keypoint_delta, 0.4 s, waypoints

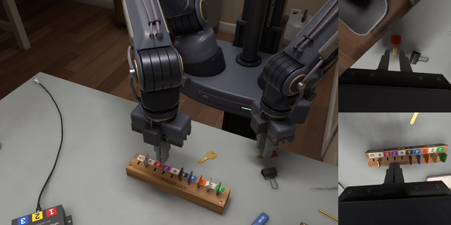R -22 515 437, 0 100 0, 90 0 -44, 1. L 227 579 509, 0 100 0, 30 0 -95, 22. Camera 609, -1 67 74, 100 1 0

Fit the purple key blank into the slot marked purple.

R501504500504499498495499502 L500501499
